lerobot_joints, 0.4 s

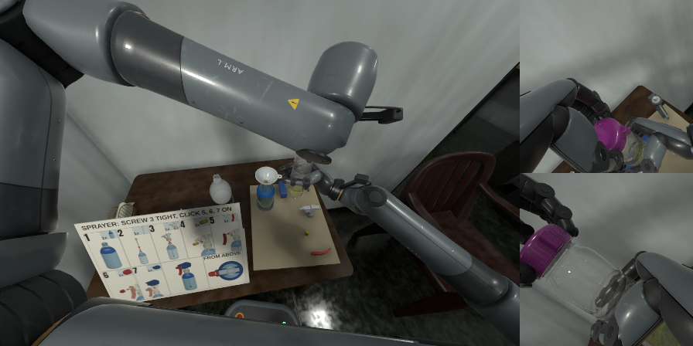R joints 6 57 -24 129 114 -19 33, 472 -35 299, -17 98 -1, 98 17 -3, 11, tips 16 19 121, 24 55 126, 6 38 120, -12 44 120. L joints 117 44 -87 124 79 -82 109, 467 -81 398, 0 0 -100, -100 -5 0, 38, tips 17 -19 123, 26 -73 125, 6 -74 124, -13 -40 60. Torso joints 699. Base. Head 6 49. Camera 128 6 681, 66 7 -75, 10 -100 0
{"right_j1.pos": 6.1, "right_j2.pos": 56.9, "right_j3.pos": -24.1, "right_j4.pos": 128.7, "right_j5.pos": 113.8, "right_j6.pos": -19.0, "right_j7.pos": 32.6, "right_grip.pos": 12, "right_thumb_x.pos": 15.8, "right_thumb_y.pos": 19.1, "right_thumb_z.pos": 121.1, "right_index_x.pos": 24.2, "right_index_y.pos": 55.1, "right_index_z.pos": 126.2, "right_middle_x.pos": 5.6, "right_middle_y.pos": 38.5, "right_middle_z.pos": 120.2, "right_ring_x.pos": -12.3, "right_ring_y.pos": 44.3, "right_ring_z.pos": 119.7, "left_j1.pos": 116.7, "left_j2.pos": 44.2, "left_j3.pos": -87.2, "left_j4.pos": 123.7, "left_j5.pos": 79.1, "left_j6.pos": -81.9, "left_j7.pos": 109.2, "left_grip.pos": 40, "left_thumb_x.pos": 16.6, "left_thumb_y.pos": -19.0, "left_thumb_z.pos": 123.2, "left_index_x.pos": 25.9, "left_index_y.pos": -73.2, "left_index_z.pos": 124.5, "left_middle_x.pos": 5.6, "left_middle_y.pos": -74.0, "left_middle_z.pos": 124.1, "left_ring_x.pos": -13.3, "left_ring_y.pos": -40.5, "left_ring_z.pos": 60.2, "t1.pos": 699.2, "forward.pos": 0.0, "left.pos": 0.0, "turn_left.pos": 0.0, "pan.pos": 5.7, "tilt.pos": 48.6}

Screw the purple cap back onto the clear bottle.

{"right_j1.pos": 5.8, "right_j2.pos": 56.6, "right_j3.pos": -23.8, "right_j4.pos": 128.7, "right_j5.pos": 114.0, "right_j6.pos": -19.2, "right_j7.pos": 32.1, "right_grip.pos": 0, "right_thumb_x.pos": 19.5, "right_thumb_y.pos": 45.6, "right_thumb_z.pos": 116.9, "right_index_x.pos": 22.0, "right_index_y.pos": 30.5, "right_index_z.pos": 115.7, "right_middle_x.pos": 5.6, "right_middle_y.pos": 38.4, "right_middle_z.pos": 120.2, "right_ring_x.pos": -12.2, "right_ring_y.pos": 43.1, "right_ring_z.pos": 119.2, "left_j1.pos": 107.8, "left_j2.pos": 56.8, "left_j3.pos": -83.8, "left_j4.pos": 127.3, "left_j5.pos": 79.5, "left_j6.pos": -55.3, "left_j7.pos": 60.1, "left_grip.pos": 24, "left_thumb_x.pos": 19.5, "left_thumb_y.pos": -49.4, "left_thumb_z.pos": 114.0, "left_index_x.pos": 24.9, "left_index_y.pos": -57.2, "left_index_z.pos": 120.5, "left_middle_x.pos": 5.6, "left_middle_y.pos": -58.2, "left_middle_z.pos": 119.0, "left_ring_x.pos": -13.3, "left_ring_y.pos": -41.5, "left_ring_z.pos": 57.2, "t1.pos": 699.1, "forward.pos": 0.0, "left.pos": 0.0, "turn_left.pos": 0.0, "pan.pos": 5.8, "tilt.pos": 48.6}
